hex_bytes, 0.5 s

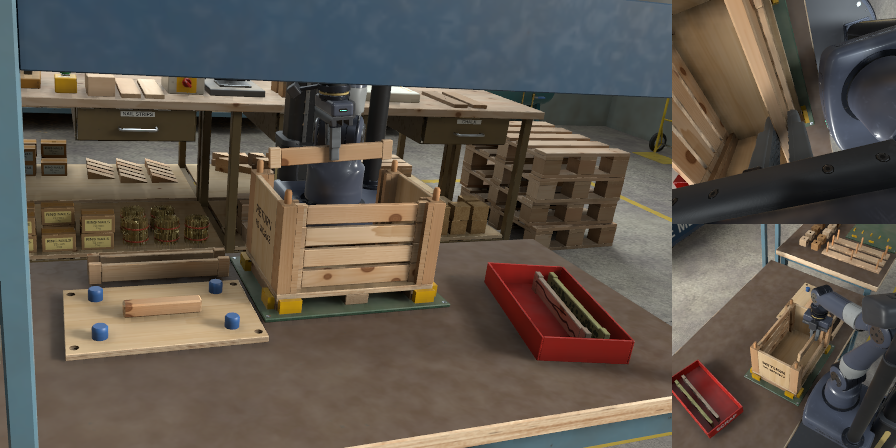R 31 382 1500, 8 100 3, -35 0 94, 11. Base. Camera 635, 3 34 94, 99 -10 0

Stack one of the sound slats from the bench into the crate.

8588018CC7FE83D7FFFFF800800800
